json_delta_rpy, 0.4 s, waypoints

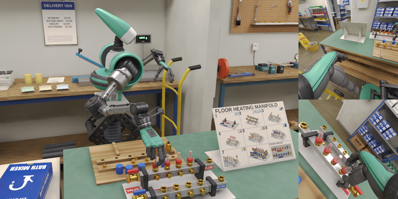R 18 -766 134, -2 0 -100, 30 -95 -1, 34, tips 15 22 125, 24 71 125, 6 71 125, -10 40 64, -22 39 57. L 336 22 263, -39 -38 -84, -66 75 -3, 96, tips 15 12 123, 21 -106 124, 4 -106 125, -13 -107 122, -28 -104 102. Base. Camera -313 -1709 724, 29 90 -31, 95 -30 1

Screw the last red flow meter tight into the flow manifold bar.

{"right": {"position": {"x": 1.4, "y": 0.0, "z": -16.4}, "rotation": {"roll": -0.5, "pitch": -0.4, "yaw": 22.7}, "thumb": {"thumb_x": 0.2, "thumb_y": 0.0, "thumb_z": 0.0}, "index": {"index_x": 0.0, "index_y": 0.2, "index_z": 0.0}, "middle": {"middle_x": 0.1, "middle_y": 0.0, "middle_z": 0.0}, "ring": {"ring_x": -0.1, "ring_y": -0.2, "ring_z": 1.8}, "little": {"little_x": 0.8, "little_y": 0.2, "little_z": 2.2}}, "left": {"position": {"x": 0.3, "y": -0.3, "z": -0.2}}, "base": {"forward": -0.1, "left": 0.1, "turn_left": 0.0}}
